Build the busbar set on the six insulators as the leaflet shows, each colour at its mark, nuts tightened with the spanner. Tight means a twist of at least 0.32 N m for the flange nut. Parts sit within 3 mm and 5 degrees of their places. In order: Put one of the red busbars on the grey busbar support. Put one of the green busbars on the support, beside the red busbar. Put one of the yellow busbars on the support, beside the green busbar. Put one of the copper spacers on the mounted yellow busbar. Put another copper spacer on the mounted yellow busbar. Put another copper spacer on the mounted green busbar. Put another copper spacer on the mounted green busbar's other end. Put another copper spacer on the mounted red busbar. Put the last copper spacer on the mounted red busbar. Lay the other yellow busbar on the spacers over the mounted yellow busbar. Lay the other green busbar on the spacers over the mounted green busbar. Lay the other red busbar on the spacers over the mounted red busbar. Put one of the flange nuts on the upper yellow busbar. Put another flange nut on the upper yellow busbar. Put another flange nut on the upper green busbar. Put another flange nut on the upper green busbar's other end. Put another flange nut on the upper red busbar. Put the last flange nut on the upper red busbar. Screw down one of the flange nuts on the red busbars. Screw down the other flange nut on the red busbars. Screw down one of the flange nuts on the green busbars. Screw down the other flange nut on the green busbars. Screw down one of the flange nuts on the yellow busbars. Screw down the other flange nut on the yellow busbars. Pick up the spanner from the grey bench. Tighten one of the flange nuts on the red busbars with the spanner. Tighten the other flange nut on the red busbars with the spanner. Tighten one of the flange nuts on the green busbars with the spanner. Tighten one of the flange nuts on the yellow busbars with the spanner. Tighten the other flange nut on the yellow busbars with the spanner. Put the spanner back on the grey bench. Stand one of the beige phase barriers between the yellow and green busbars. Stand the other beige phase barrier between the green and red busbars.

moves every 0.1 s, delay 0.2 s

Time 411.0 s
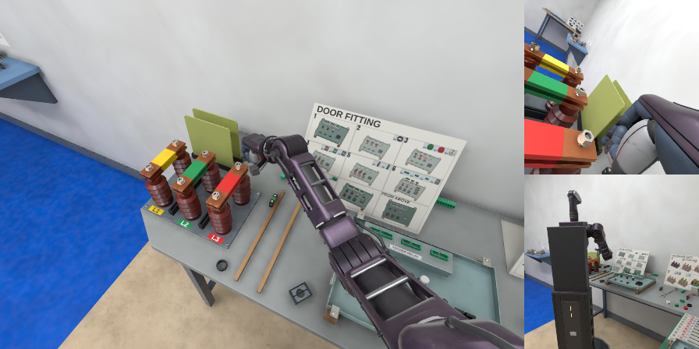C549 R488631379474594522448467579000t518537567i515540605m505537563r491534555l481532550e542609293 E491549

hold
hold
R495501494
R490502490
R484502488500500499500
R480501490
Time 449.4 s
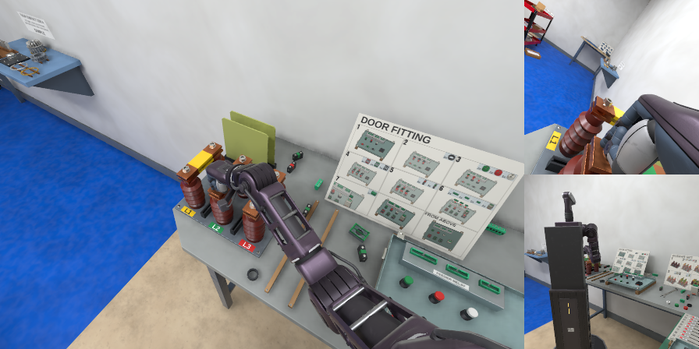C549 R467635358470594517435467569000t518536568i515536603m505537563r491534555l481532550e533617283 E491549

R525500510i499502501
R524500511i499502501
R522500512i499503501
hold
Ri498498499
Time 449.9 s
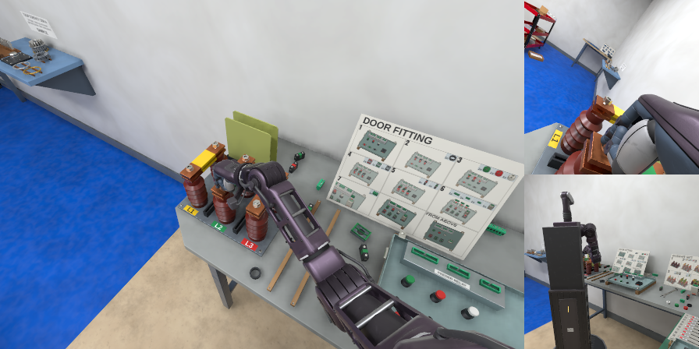C548 R472635359470594516434467568000t518537567i516543606m505537563r491534555l481532550e539617285 E491549

Ri497497499
R513499511
R504498503
R500491499i497495498
R502481499i498495498
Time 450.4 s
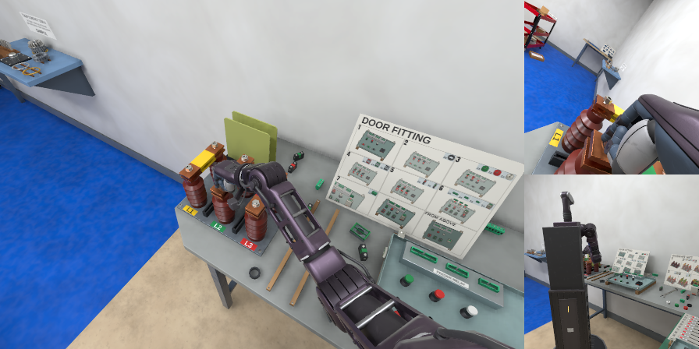C548 R471635358470594517434467568000t518537567i515545606m505537563r491534555l481532550e538618284 E491549

R504477501i500492497
R501486498i500496499
hold
Ri500501500
hold
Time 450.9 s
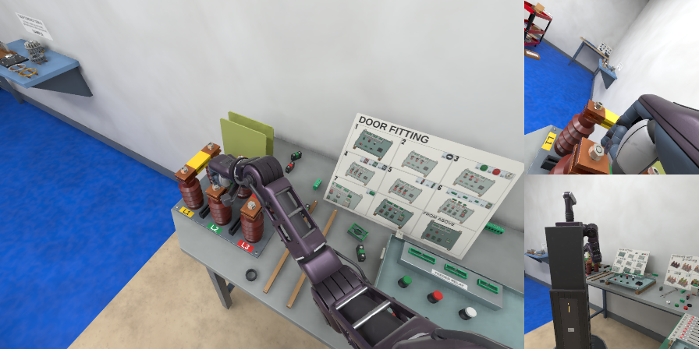C549 R469628356471594518435467569000t518537567i515539604m505537563r491534555l481532550e534617282 E491549

hold
hold
R509501509i500501500
R517503517
R515510515i499503501
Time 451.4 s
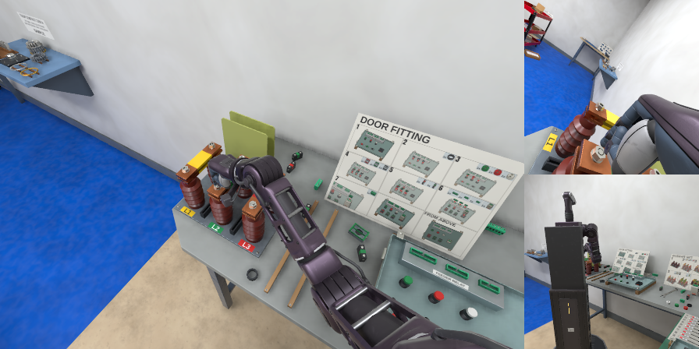C549 R470628357471594518435467569000t518537568i515538604m505537563r491534555l481532550e535617283 E491549

R507517506
R500516500i500501501
R499510499i500501500
R498504499i500501500
hold
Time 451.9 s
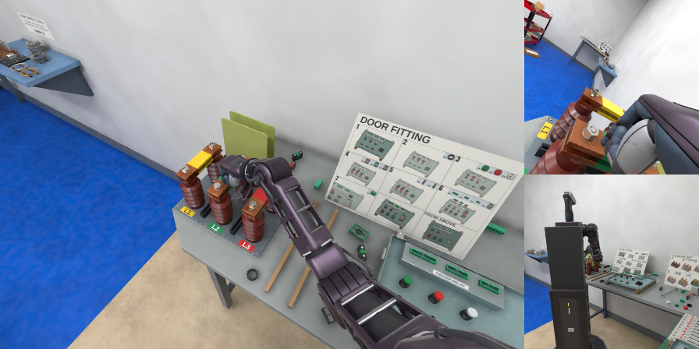C549 R474634361471594518435467569000t518537567i515539604m505537563r491534555l481532550e537617283 E491549

hold
hold
R497499494
R493499488
R487500485
R482500487i499503501
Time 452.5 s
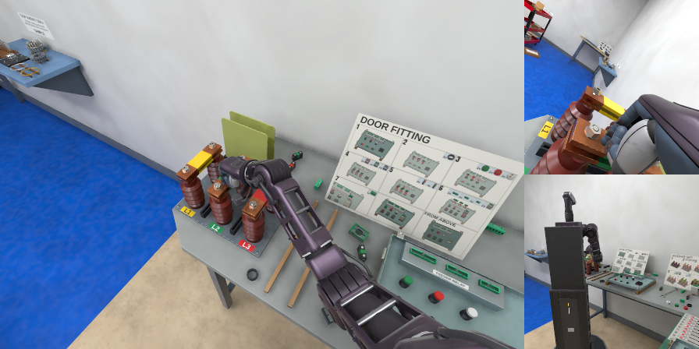C549 R473635359471594518435467569000t518537567i515540604m505537563r491534555l481532550e536618282 E491549

R476500489
R476500494i499505502
R488500504i499506503
R501501510i500501501
R512500512
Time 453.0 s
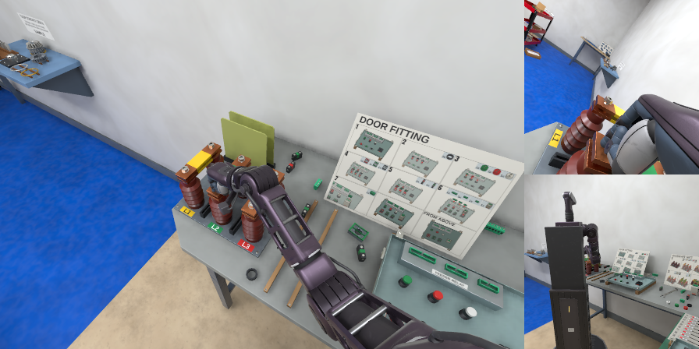C549 R466635356471594518435467569000t518537567i514540604m505537563r491534555l481532550e531618281 E491549

R517500511
R519500507
R519500502e516501502
R511500494
R500499489i500494498
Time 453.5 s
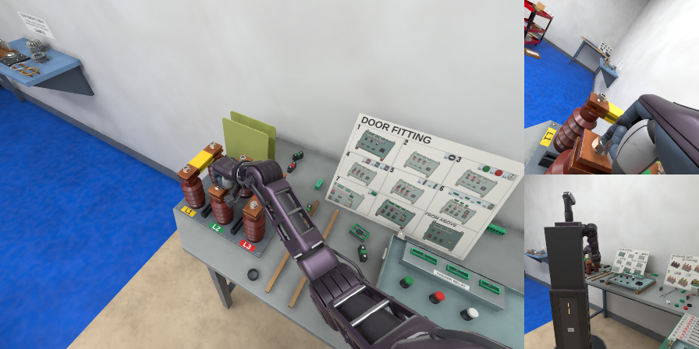C549 R472635361471594518435467569000t518537567i514545606m505537563r491534555l481532550e536617283 E491549

R489499487i500499500
R481500487
R477500489
R479500496i499504502
R489499504i499506502
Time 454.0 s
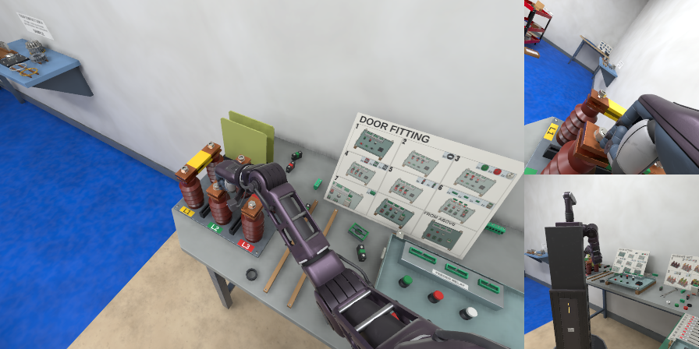C549 R469635356471594518435467569000t518537567i515535603m505537563r491534555l481532550e532618280 E491549

R500500509
R511499512
R517500511i500501501
R520500508i500502501
R521500504i500497499
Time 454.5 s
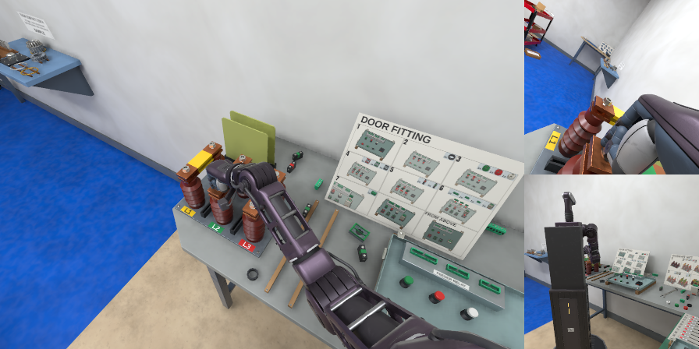C549 R468635359470594517435467569000t518537567i515542605m505537563r491534555l481532550e533617283 E491549

R514500500i500493498
Ri500494498
Ri500498499
hold
R499500499
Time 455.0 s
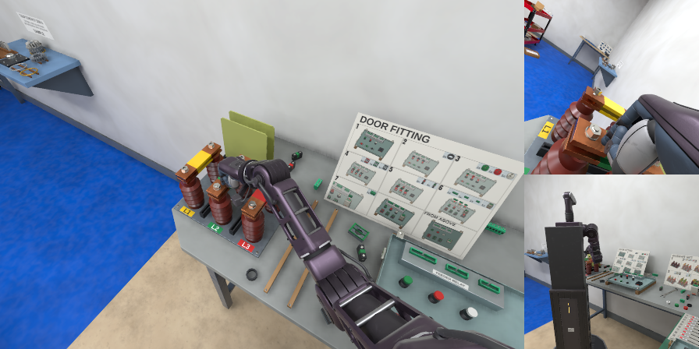C549 R474635361471594518435467569000t518537567i515539604m505537563r491534555l481532550e535617283 E491549

R499499497i500501501
R497499492
R492499488
R485500486i500499500e495503493
R478500487
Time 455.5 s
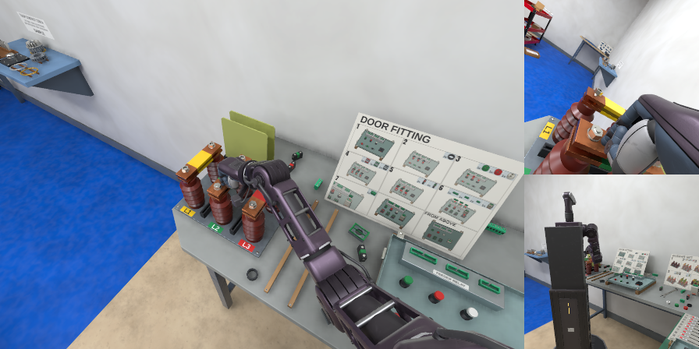C549 R473635359471594518435467569000t518537567i515540604m505537563r491534555l481532550e535618281 E491549

R474500490
R482499499
R494500507i500502501
R507500511
R515499512
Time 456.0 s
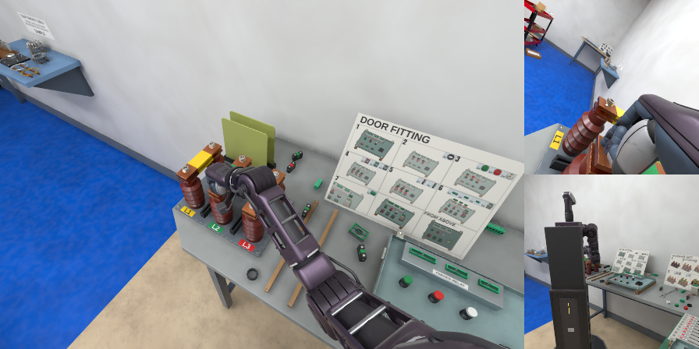C549 R466635356471594518435467569000t518537567i515539604m505537563r491534555l481532550e532618281 E491549

R518499509
R521499507
R520500504i500496499
Ri500494498
Ri500496499
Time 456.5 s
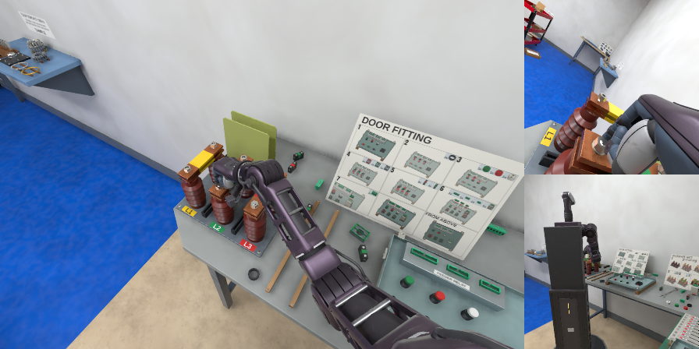C549 R473635361471594518435467569000t518537567i514546606m505537563r491534555l481532550e537617283 E491549

hold
R498500499i500499500
hold
hold
hold
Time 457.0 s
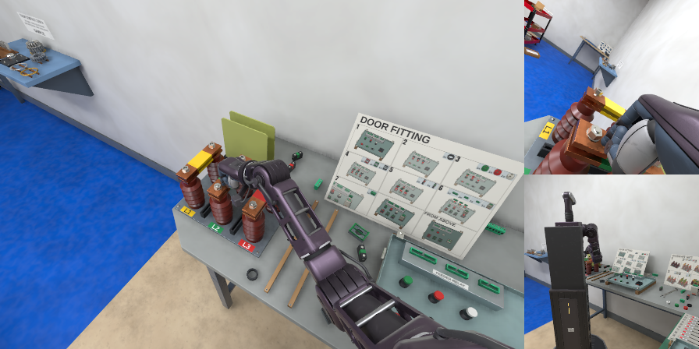C549 R474635361471594518435467569000t518537567i514540605m505537563r491534555l481532550e536617283 E491549

R500500500
hold
hold
hold
hold
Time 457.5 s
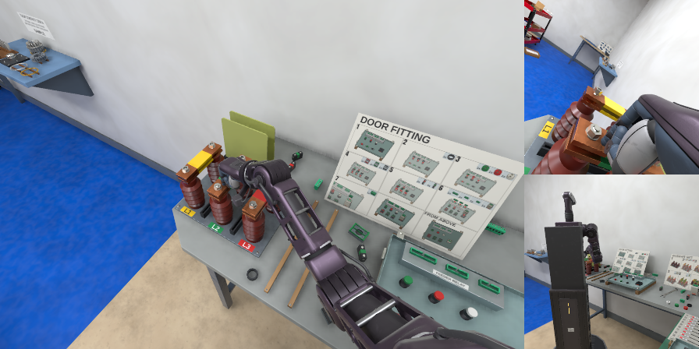C549 R474635361471594518435467569000t518537567i514540605m505537563r491534555l481532550e536617283 E491549

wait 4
R500488501500501500500
R504477506500502500500
R513479521500506500500
R523490535500511500500e504487518
R529497544500514500500
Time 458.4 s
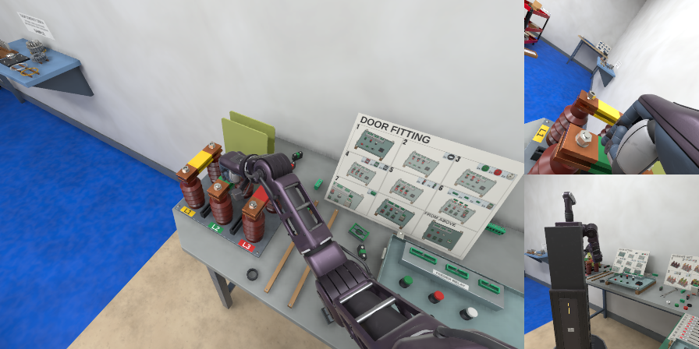C549 R478629367472594519439467572000t518537567i514540605m505537563r491534555l481532550e536615286 E491549

R529500544500514500500
R524502536500511500500
R517506526501509500500
R510511514
R504514505
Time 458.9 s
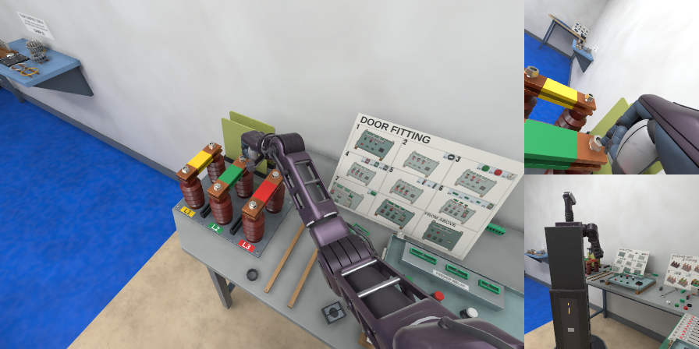C549 R489630384475594524454467582000t518537567i514540605m505537563r491534555l481532550e536608294 E491549

R500510500500501499500
hold
hold
hold
hold
